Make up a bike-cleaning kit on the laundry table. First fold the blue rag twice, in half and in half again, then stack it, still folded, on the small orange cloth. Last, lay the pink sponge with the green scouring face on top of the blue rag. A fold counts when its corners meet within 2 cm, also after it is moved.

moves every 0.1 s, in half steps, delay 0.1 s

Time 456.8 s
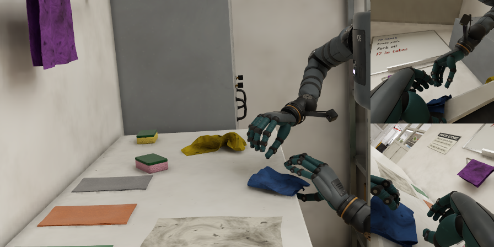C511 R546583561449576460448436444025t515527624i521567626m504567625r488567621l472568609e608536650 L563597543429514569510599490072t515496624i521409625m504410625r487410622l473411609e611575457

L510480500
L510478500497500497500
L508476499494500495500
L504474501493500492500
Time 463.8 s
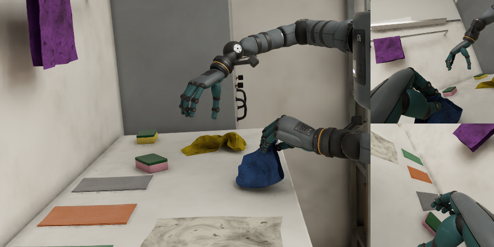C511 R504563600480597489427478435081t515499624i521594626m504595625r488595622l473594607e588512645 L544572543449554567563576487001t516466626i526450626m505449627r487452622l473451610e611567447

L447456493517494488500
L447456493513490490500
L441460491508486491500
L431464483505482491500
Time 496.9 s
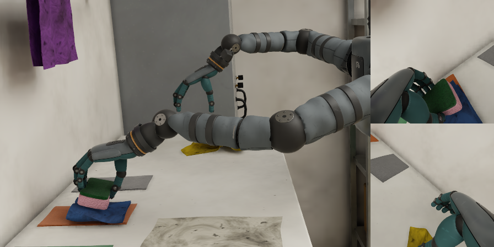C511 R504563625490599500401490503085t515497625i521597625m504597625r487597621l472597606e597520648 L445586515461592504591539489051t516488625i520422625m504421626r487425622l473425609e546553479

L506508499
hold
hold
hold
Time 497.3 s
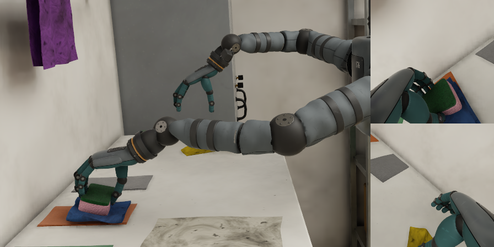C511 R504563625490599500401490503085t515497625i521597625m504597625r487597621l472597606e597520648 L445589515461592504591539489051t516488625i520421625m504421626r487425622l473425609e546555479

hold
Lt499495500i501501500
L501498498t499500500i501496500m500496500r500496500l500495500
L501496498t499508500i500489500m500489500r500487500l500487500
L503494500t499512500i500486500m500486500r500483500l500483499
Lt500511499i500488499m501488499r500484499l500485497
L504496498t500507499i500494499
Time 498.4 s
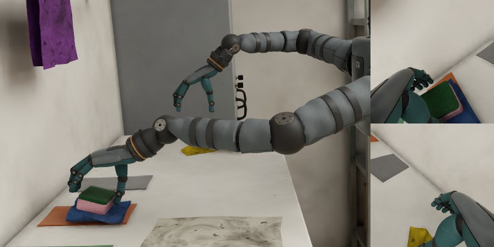C511 R504563625490599500401490503085t515497625i521597625m504597625r487597621l472597606e597520648 L444588515461592504591539489080t515501624i521406625m504406625r487405621l473405607e546554480

L507480498l500499500e497486497
L511460496t500499500
L519446495
L530440491501500496500
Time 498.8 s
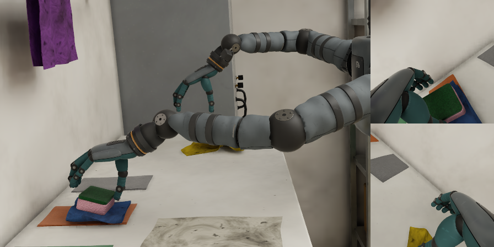C511 R504563625490599500401490503085t515497625i521597625m504597625r487597621l472597606e597520648 L445582515461592504591539489080t515501624i521406625m504406626r487405621l473404607e546551476

L549434478500500490500
L566430466500500487500
L576440461499500486500
L578452461499500486500
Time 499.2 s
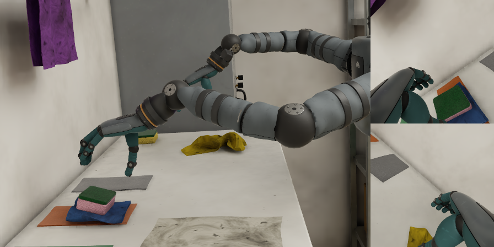C511 R504563625490599500401490503085t515497625i521597625m504597625r487597621l472597606e597520648 L455570511466594504593534489079t515500624i521406625m504406626r487405621l473404607e548548467

L580462459500500484500e526478446
Re495492496 L579468456500500484500
L585476453499500486500
L582484453499500486500
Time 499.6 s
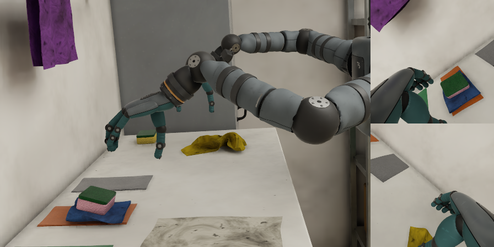C511 R504563625490599500401490503085t515497625i521597625m504597625r487597621l472597606e597519647 L475560501477597503597523489079t515500624i521406625m504406626r487405621l473404607e557543451

L554494469
hold
L503500500500500497500
L500500500
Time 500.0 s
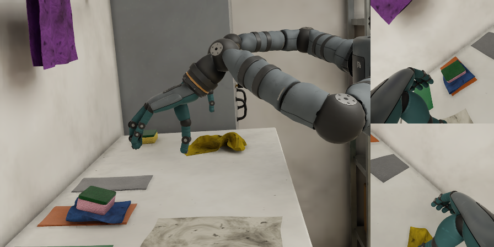C511 R504562625490599500401490503085t515497625i521597625m504597625r487597621l472597606e597519647 L484559495482598502598518489079t515500624i521406625m504406626r487405621l473404607e560542447

hold
L497502503t500502500i500498500m500498500r500498500l500499499
L471516520500500503500t500505500i500495500m500495500r500495500l500496498
L442532540
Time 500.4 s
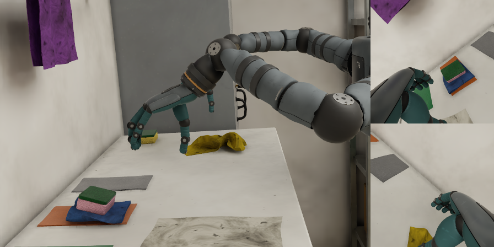C511 R504562625490599500401490503085t515497625i521597625m504597625r487597621l472597606e597519647 L482559496482598502598518489081t515501624i521405625m504405626r487404621l473404606e558543450

L434544550500502503500
L438544545501502506500
L447544537
L455546530
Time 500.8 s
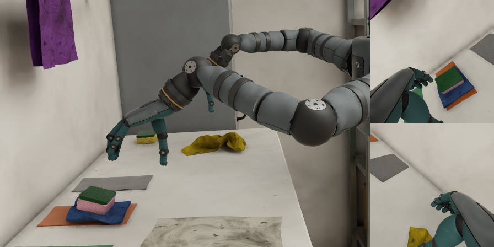C511 R503563625490599500401490503085t515497625i521597625m504597625r487597621l472597606e597519647 L468569506480598502597520488089t515505624i521401625m504401626r487400621l473400605e551546462

L461550525
L468554520
L476550514
L481542508
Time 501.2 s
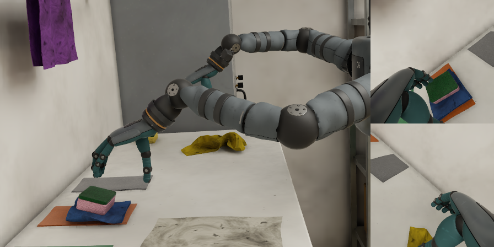C511 R504563625490599500401489503085t515497625i521597625m504597625r487597621l472597606e597519647 L459580512480598502597520488089t515505624i521401625m504401626r487400621l473400605e548550470

L487532503
L492524501
L490518500
L490514500
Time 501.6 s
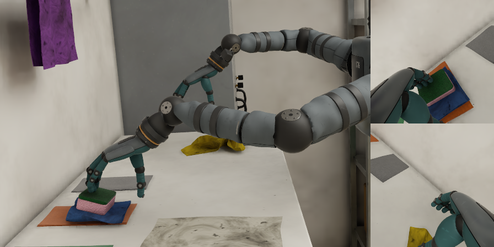C511 R504562625490599500401490503085t515497625i521597625m504597625r487597621l472597606e597519647 L456587513480598502597520488089t515505624i521401625m504401626r487400621l473400605e547552474

L492510501
L493508499
L497510497
L500510497
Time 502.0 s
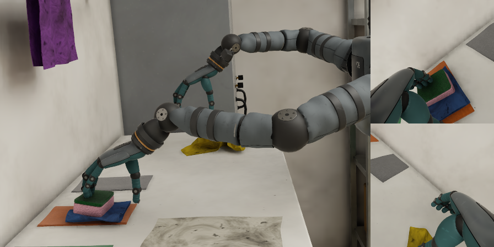C511 R504562625490599500401490503085t515497625i521597625m504597625r487597621l472597606e597519647 L453590513480598503597521488089t515505624i521401625m504401626r487400621l473400605e546552476

L501506498
hold
hold
hold
Lm501500499
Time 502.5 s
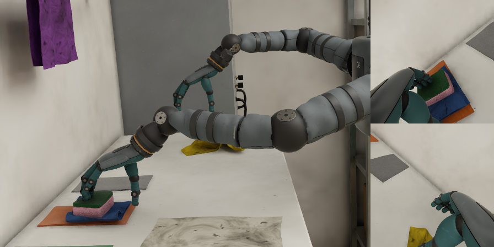C511 R504563625490599500401490503085t515497625i521597625m504597625r487597621l472597606e597519647 L453591513479598503597521488090t515505624i521401625m504401625r487400621l473400605e546552477

L504502498
hold
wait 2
L505494497m500500501
L505486497500498500500
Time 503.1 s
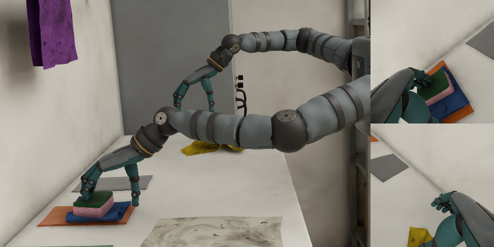C511 R504563625490599500401490503085t515497625i521597625m504597625r487597621l472597606e597519647 L453591513480598502597521488090t515505624i521400625m505400625r487400621l473400605e546552477

L505480497i500501500
L508476496e494484498
L514468496
L519458492i500499500
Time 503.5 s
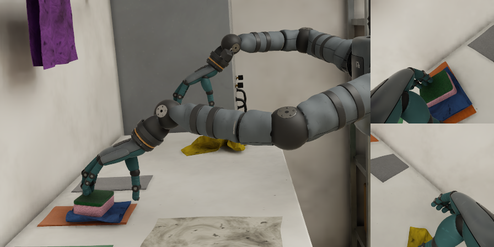C511 R504563625490599500401490503085t515497625i521597625m504597625r487597621l472597606e597519647 L454585513479598502597521489089t515505624i521401625m505400625r487400621l473400605e546550474

L531444487
L544434481
L551434475
L556442469
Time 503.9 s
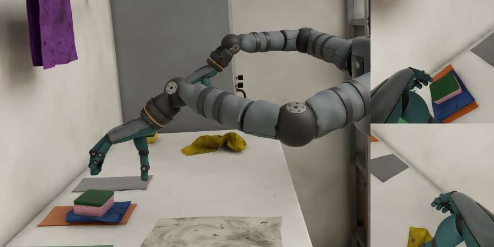C511 R504562625490599500401490503085t515497625i521597625m504597625r487597621l472597606e597519647 L463572509479598502597521489090t515505624i521400625m505400625r487400621l473400605e549547465

L564448462500500497500
L572452456499500494500
L578454448e539480439
L578462448501500496500
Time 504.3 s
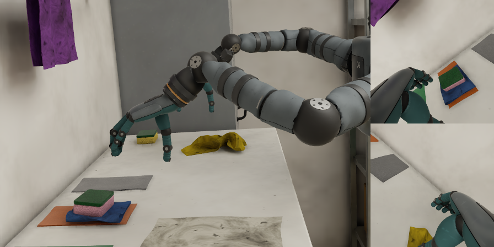C511 R504562625490599500401490503085t515497625i521597625m504597625r487597621l472597606e597519647 L478561500481598502597520489090t515505624i521400625m505400625r487400621l473400605e557543452

L551478466
L517494488501502496500
hold
L500500500498500499500
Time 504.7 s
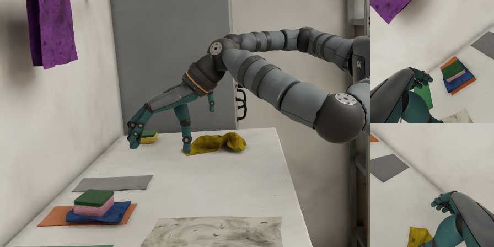C511 R504562625490599500401490503085t515497625i521597625m504597625r487597621l472597606e597519647 L484559495483598502598518489090t515505624i521400625m505400625r487400621l473400605e561542447

hold
hold
hold
hold
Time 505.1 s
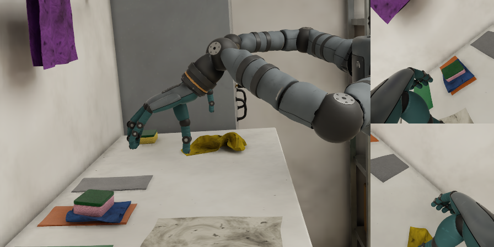C511 R504562625490599500401490503085t515497625i521597625m504597625r487597621l472597606e597519647 L484559495483599502598517489090t515505624i521400625m505400625r487400621l473400605e560542447

L503500500
hold
hold
hold
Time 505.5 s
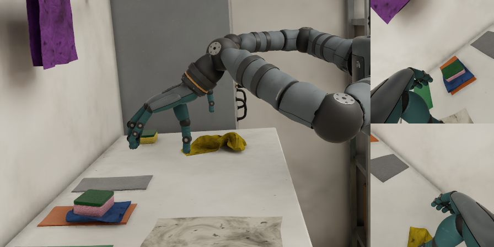C511 R504562625490599500401490503085t515497625i521597625m504597625r487597621l472597606e597519647 L484559495483599502598517489090t515505624i521400625m505400625r487400621l473400605e560542447

hold
hold
hold
hold
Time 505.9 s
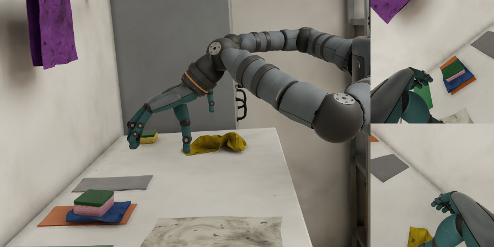C511 R504562625490599500401490503085t515497625i521597625m504597625r487597621l472597606e597519647 L484559495483599502598517489090t515505624i521400625m505400625r487400621l473400605e560542447

done
